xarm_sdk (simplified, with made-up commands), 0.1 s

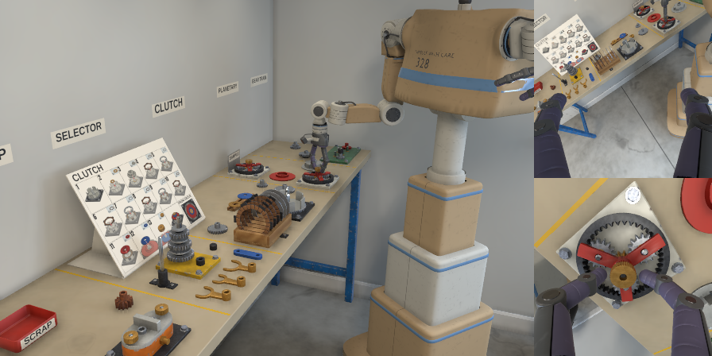R 242 -428 922, 0 0 -100, 0 -100 0, 36, tips 0 -27 146, 0 26 147. L 248 386 1342, 36 -77 -53, -92 -21 -32, 126, tips 0 75 146, 0 -74 147. Base. Camera 1275 1130 1511, -43 -84 -32, -89 46 0
right.set_servo_cartesian([242.0, -427.6, 921.8, 179.9, 0.2, 0.0])
right.set_gripper_position(243)
right.move_thumb(0.0, -26.5, 145.9)
right.move_index(0.0, 26.2, 146.6)
left.set_servo_cartesian([248.0, 386.2, 1342.1, -149.2, -51.6, -102.2])
left.set_gripper_position(850)
left.move_thumb(0.0, 74.6, 146.0)
left.move_index(0.0, -74.1, 146.5)
base.move(0.0, 0.0, 0.0)

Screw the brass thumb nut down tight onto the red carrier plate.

right.set_servo_cartesian([242.6, -427.7, 922.6, 180.1, 0.1, 29.3])
right.set_gripper_position(244)
right.move_thumb(0.0, -26.6, 145.9)
right.move_index(0.0, 25.5, 146.5)
left.set_servo_cartesian([247.9, 386.3, 1342.1, -149.2, -51.5, -102.3])
